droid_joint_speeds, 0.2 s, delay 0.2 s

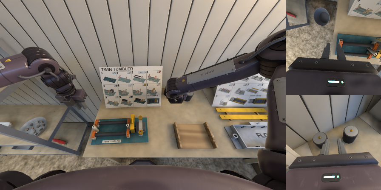R joints 114 22 -141 109 -64 -43 24, 584 -244 134, 73 -38 -57, -46 -89 0, 24. L joints 127 68 -126 114 -84 11 -45, 421 339 177, 0 0 -100, 5 -100 0, 20. Torso joints 771. Base. Head 0 50. Camera 134 1 627, 64 0 -77, 0 -100 0

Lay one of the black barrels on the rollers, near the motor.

[0.00, -0.02, 0.01, 0.00, -0.03, 0.01, 0.02, 0.78, 0.00, 0.02, -0.01, -0.01, 0.00, 0.00, -0.02, 0.82, 0.000, 0.061, -0.196, 0.00, 0.00, 0.00]
